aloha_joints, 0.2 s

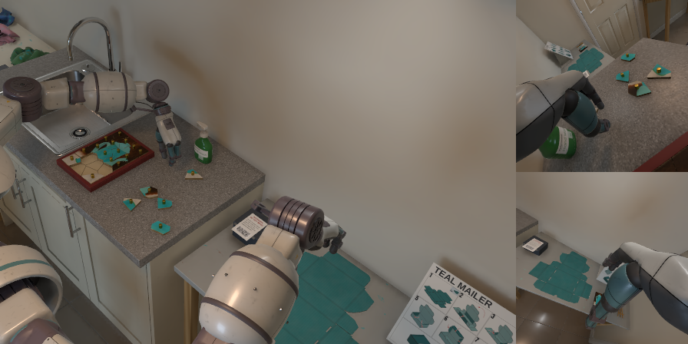R joints 29 106 17 100 101 -73 15, 605 -571 1354, 0 0 -100, 100 0 0, 119, tips 21 -14 152, 30 130 154, 6 130 155. L joints 111 42 -97 64 130 -74 -80, 821 250 986, -3 -1 -100, 9 100 -2, 14, tips 21 -34 153, 23 -83 155, 8 -54 93. Torso joints 477. Base. Camera -72 -968 2286, 57 49 -66, 71 -70 10
[1.942, 0.725, -1.686, 1.123, 2.270, -1.300, -1.397, 0.12, 0.021, -0.034, 0.153, 0.023, -0.083, 0.155, 0.008, -0.054, 0.093, 0.498, 1.843, 0.303, 1.751, 1.760, -1.276, 0.265, 1.00, 0.021, -0.014, 0.152, 0.030, 0.130, 0.154, 0.006, 0.130, 0.155, 0.477, 0.000, 0.000, 0.000]

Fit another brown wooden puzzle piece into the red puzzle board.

[1.957, 0.685, -1.707, 1.134, 2.221, -1.118, -1.166, 0.12, 0.022, -0.033, 0.153, 0.023, -0.082, 0.155, 0.009, -0.054, 0.092, 0.503, 1.842, 0.304, 1.750, 1.760, -1.279, 0.265, 1.00, 0.021, -0.014, 0.152, 0.030, 0.130, 0.154, 0.006, 0.130, 0.155, 0.476, 0.000, 0.000, 0.000]
